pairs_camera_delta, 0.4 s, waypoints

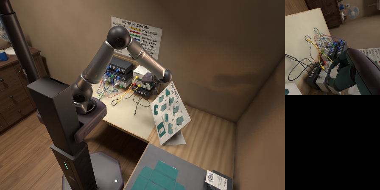R 40 -69 1133, 9 31 95, -92 -33 19, 13, tips 16 27 124, 15 67 125, 6 43 74, -10 40 66, -22 39 59. Base. Camera 997, 9 -76 -64

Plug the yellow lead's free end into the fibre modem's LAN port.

position x=+5 y=+3 z=-5 rotation rx=-0.1 ry=+0.0 rz=-0.1 grip=-1 thumb thumb_x=+0 thumb_y=+0 thumb_z=+0 index index_x=+1 index_y=-1 index_z=+0 middle middle_x=+0 middle_y=+0 middle_z=-1 ring ring_x=+0 ring_y=+0 ring_z=-1 little little_x=+0 little_y=+0 little_z=+0
